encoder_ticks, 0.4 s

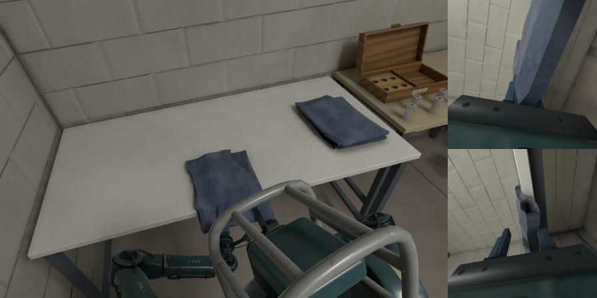R joints 53 38 -103 123 -46 -85 12, 457 -86 815, 99 14 0, 0 1 -100, 50. L joints 68 27 -114 111 -33 -87 23, 509 46 809, 99 -15 -1, -1 -2 -100, 16. Torso joints 270. Base. Camera -92 119 1673, 73 -13 -67, -24 -97 -7
2649,2484,881,3448,1526,1080,2181,50,2825,2353,754,3316,1670,1062,2307,16,270,0,0,2048

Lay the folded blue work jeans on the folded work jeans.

2656,2486,889,3448,1537,1088,2177,65,2825,2354,754,3317,1670,1063,2306,8,270,0,0,2048
